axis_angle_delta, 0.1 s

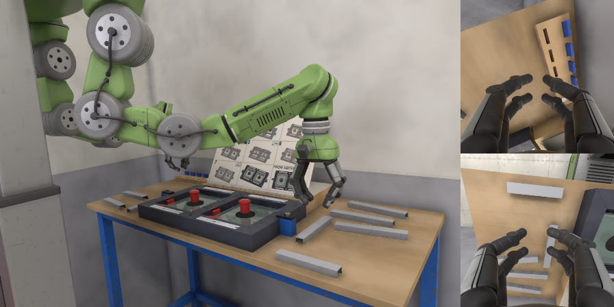R 341 -508 121, 0 0 -100, -12 99 0, 32, tips 18 -24 147, 18 24 146, -18 24 147, -18 -24 147. L 591 259 84, 17 -8 -98, 92 -35 19, 15, tips 18 16 146, 18 -15 147, -18 -16 146, -18 16 146. Base. Camera -318 -818 351, 75 64 -16, 64 -76 -7

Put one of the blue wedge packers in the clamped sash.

right position: 0.0 0.0 0.0; rotation: -0.17 0.98 0.03 0.1; gripper: 3.1; thumb: 0.0 0.0 0.1; index: 0.0 0.0 0.0; middle: 0.0 0.0 0.0; ring: 0.0 0.0 0.0
left position: 4.5 4.3 0.0; rotation: 0.00 -0.22 0.97 13.9; gripper: 1.5; thumb: 0.0 0.0 0.0; index: 0.0 0.0 -0.1; middle: 0.0 0.0 0.0; ring: 0.0 0.0 0.0
base: 0.0 0.0 0.0
